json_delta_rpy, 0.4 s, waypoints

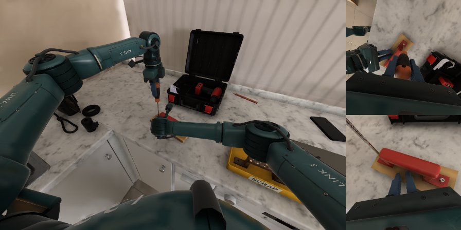R 530 136 34, 67 9 -74, 11 -99 -1, 14. L 594 194 197, 0 -3 -100, 100 -4 0, 32. Base. Head 11 43. Camera 109 16 518, 72 15 -68, 20 -98 0

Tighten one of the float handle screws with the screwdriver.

{"right": {"position": {"x": -0.5, "y": -0.6, "z": -5.8}, "rotation": {"roll": 0.3, "pitch": 0.5, "yaw": 0.1}}, "left": {"position": {"x": 2.5, "y": 1.4, "z": -6.7}, "rotation": {"roll": 0.0, "pitch": 0.3, "yaw": 43.5}, "grip": 0.00}, "base": {"forward": -0.1, "left": -0.3, "turn_left": 0.0}, "head": {"pan": -0.7, "tilt": 0.0}}
